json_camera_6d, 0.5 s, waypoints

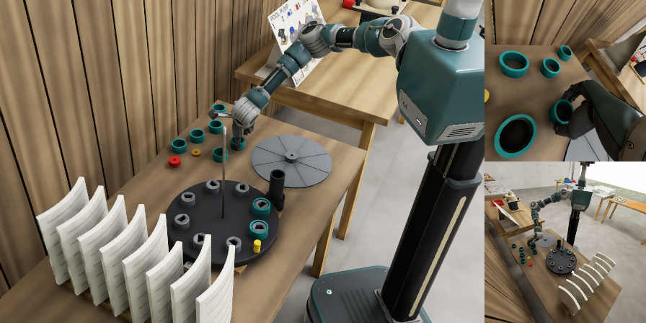R -16 -72 1756, -5 77 64, -2 -64 77, 46, tips 15 14 124, 24 74 125, 7 74 125, -10 40 65, -21 39 59. Base. Camera 1801, 4 -76 -64
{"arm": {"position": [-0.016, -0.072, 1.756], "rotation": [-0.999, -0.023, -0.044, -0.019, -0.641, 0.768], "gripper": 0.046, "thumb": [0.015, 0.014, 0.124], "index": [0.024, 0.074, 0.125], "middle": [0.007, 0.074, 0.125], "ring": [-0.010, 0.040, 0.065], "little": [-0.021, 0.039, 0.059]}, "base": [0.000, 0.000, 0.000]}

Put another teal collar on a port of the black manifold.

{"arm": {"position": [-0.011, -0.072, 1.718], "rotation": [-0.993, 0.034, -0.115, -0.109, -0.645, 0.757], "gripper": 0.030, "thumb": [0.016, 0.032, 0.122], "index": [0.023, 0.064, 0.123], "middle": [0.006, 0.064, 0.122], "ring": [-0.010, 0.040, 0.059], "little": [-0.020, 0.040, 0.055]}, "base": [0.000, 0.000, 0.000]}
